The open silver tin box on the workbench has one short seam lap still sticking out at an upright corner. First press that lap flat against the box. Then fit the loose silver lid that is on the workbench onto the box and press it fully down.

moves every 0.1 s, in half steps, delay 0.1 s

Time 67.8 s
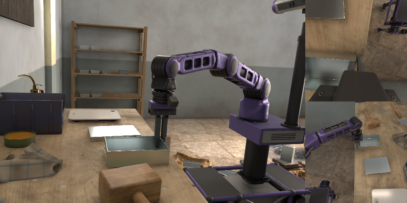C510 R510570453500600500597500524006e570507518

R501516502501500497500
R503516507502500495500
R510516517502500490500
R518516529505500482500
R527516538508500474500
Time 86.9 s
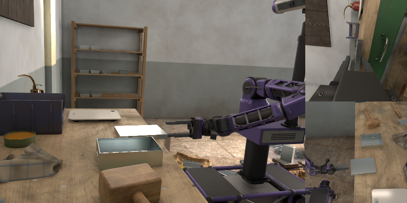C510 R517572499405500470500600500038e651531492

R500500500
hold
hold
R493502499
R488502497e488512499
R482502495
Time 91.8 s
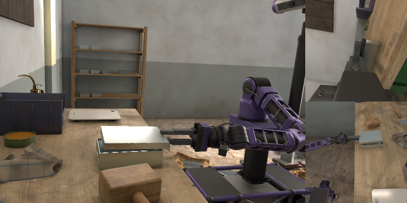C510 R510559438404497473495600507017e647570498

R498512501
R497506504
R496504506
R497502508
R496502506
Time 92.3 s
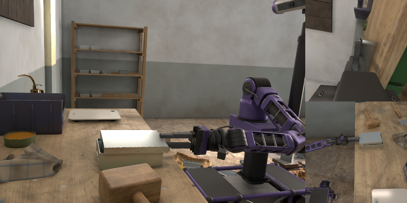C510 R509561439404497473495600507018e647571499

R495500504499502498500
R495502504496502497500
R497502504495500498500
R496502502494500496500
R496500502494500496500
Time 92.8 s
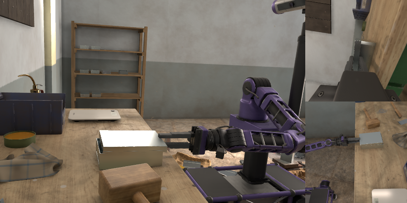C510 R508562440404497473496600504018e647570498

R496502500
R494500501499500498500
R493500499504502489500
R494500501508504479500
R496502500510504473500
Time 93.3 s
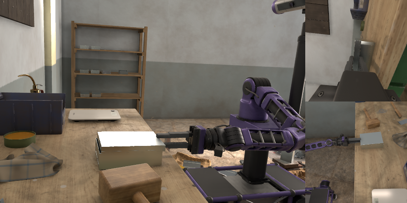C510 R507561440403503474503600503018e647559494

R497504499511504471500
R496502497510504473500
R495502498509504476500
R495504498508504479500
R496502497506504480500
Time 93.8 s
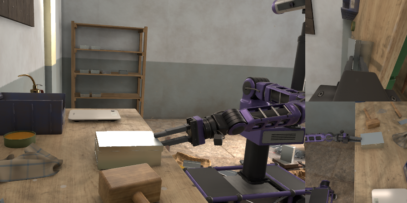C510 R506562439406527478525596510019e644534490

R496502497506506484500
R495500498505506487500
R494500496503504492500
R494498496501504497500
hold
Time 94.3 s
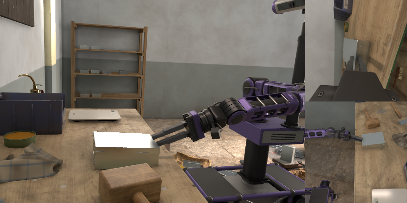C510 R505562439409538483537592512014e640531490

R499500498499500503500
hold
hold
hold
R500500500500500500518
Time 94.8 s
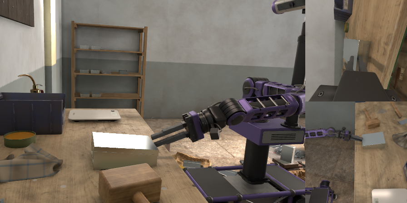C510 R505562438409537484536593511014e640533490

hold
hold
hold
R503500501
R507502501499498503500
R508504503495496509500
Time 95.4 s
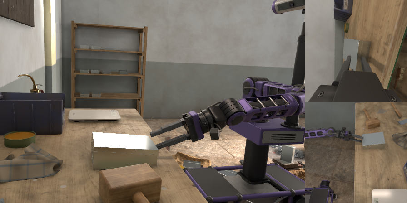C510 R505562439409537484536593511032e641532490

R504508503492496517500
R498510501490494525500
R499510498490492525500
R498508501490492522500
R495506498493494514500
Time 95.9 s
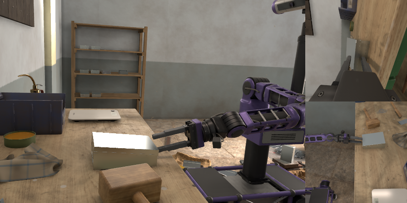C510 R505564439405519476518598505032e645547491

R490504498
R488500499499500503500
R490500498
hold
hold
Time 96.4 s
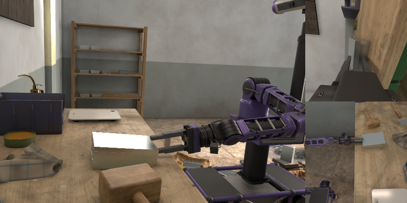C510 R503565438404514474513599503032e643550492

R500500500500500500482
hold
hold
hold
R497500499
hold
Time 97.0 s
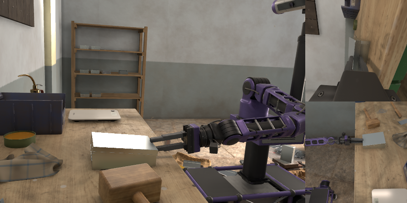C510 R503565438404514474513599503018e643550492

R500500500
R500496500
R500492500
R500488500
R500488500502500499500
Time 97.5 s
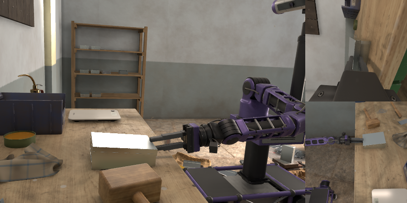C510 R503564438404514474513599504018e643549491

R500490500503502501500
R500494500504504503500
R500496500
hold
hold
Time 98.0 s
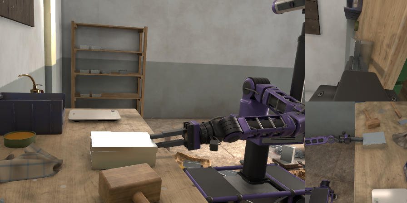C510 R503562438404514476513599505018e643551491

hold
R499500498503504496500
R496500497504506494500
R496502497505506491500
R497502499503508492500
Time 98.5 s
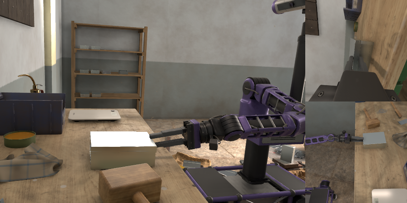C510 R502562438404518480516598507018e642550491

R496500497502508495500
R495502498
R497500499502502499500
hold
hold
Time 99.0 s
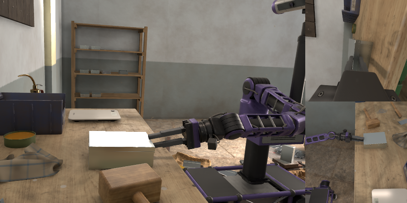C510 R502562437403520484519598508018e640552491

hold
R497500499501500497500
R497500499502502495500
R496500497502502495500
R496500497500502496500
hold
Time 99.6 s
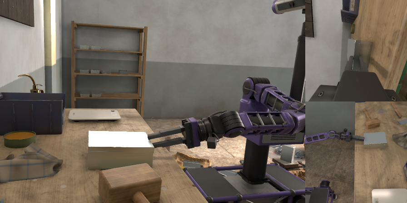C510 R501562437404524485523597508018e638549491

hold
hold
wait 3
R500500500500500500518
hold
hold
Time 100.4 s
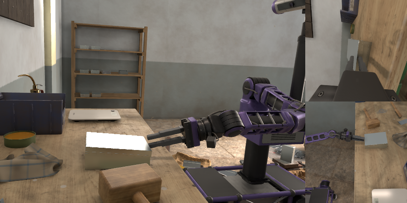C510 R501562437404524485523597508028e638549491

hold
hold
R502504499497498504500
R503508501494494507500
R502512499494492511500
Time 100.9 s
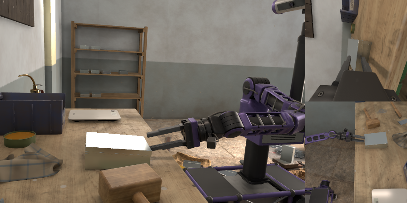C510 R501563437404521483520598506032e639551491

R499512498493492512500
R494510496495494509500
R492506497497496504500
R492504497
R492500497
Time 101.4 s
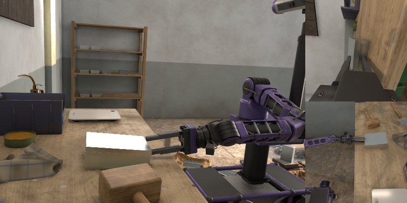C510 R500565436404514478514599503032e639556492

hold
hold
R498500501499500503482
hold
R498500501500500500500
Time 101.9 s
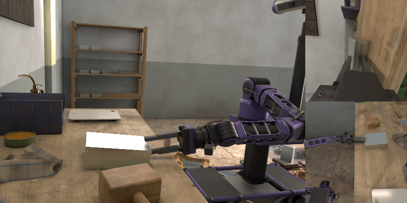C510 R499565436403513478513599503019e638557492

hold
hold
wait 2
R500496500
R500490500
R500486500
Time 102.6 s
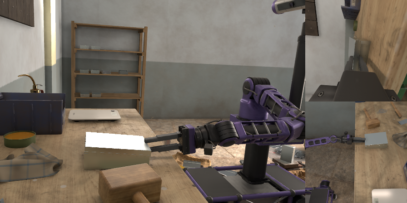C510 R499564436404514478513599503018e638555492

R499488498503500501500
R499490498
R500490500503500501500
R500492500503500501500
hold
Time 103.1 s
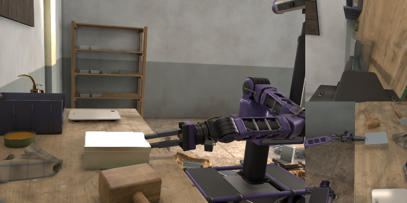C510 R499561436403514478513599505018e638553491

hold
R498500501501500497500
R498500501502500495500
R498500501503500492500
R497502499503502492500
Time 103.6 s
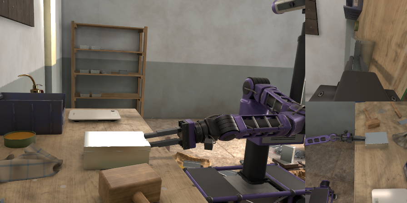C510 R499561436404517478516599506018e638549491

R495500498502502495500
R495502498501502497500
R497500499501502497500
hold
R500500500
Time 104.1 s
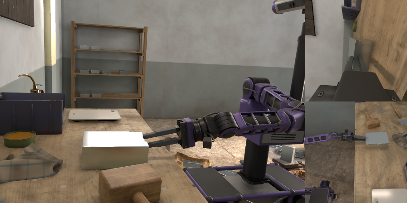C510 R498561436404520480519598507018e636548490

hold
R500500500500500500490
hold
R500500500503500501500
hold
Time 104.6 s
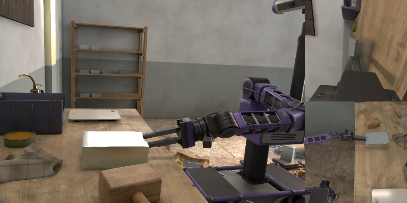C510 R498561436404520480519598507018e636548490

R497500499502502499500
R497500499
R496502500501502497500
R497502499
hold
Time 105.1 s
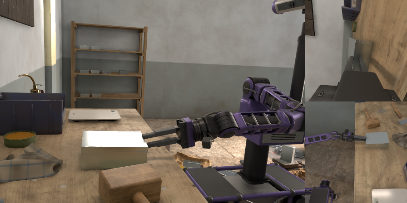C510 R497561436404521481520598508018e635549490

hold
R498498501499500498500
R497498499498500496500
R497498499498502496500
R497500499
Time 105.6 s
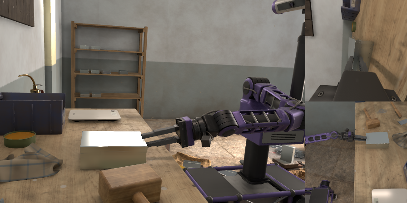C510 R497561435404523482522597506018e634547490

hold
hold
hold
R502492499500500500505
R503484501
R505474506498498501500
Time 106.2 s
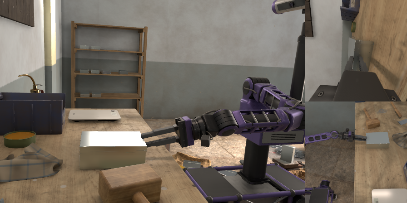C510 R497560435404523482522597506018e634546490

R506468517
R511474541
R514488568
R518496585498502501500
R517500589
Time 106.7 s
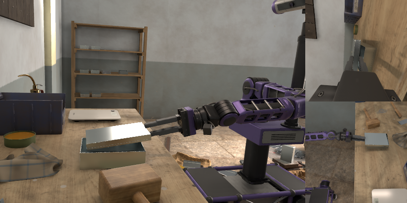C510 R500555446405522480522597506018e643529490

R518502591
R518502591
R518502591
R518500591
R518500591
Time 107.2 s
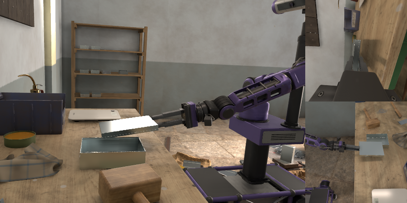C510 R505555471404522481521598505018e642499498

R517504589e488444526
R513512584e483460519
R511520581500500500500e477472513
R506528574e471486505
R504536569e465500496
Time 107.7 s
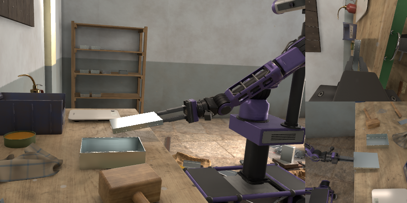C510 R509558494405522480522597505018e637488503

R499542564e463512491
R498542561502500499500e461520487
R498538547
R500534533
R501528517
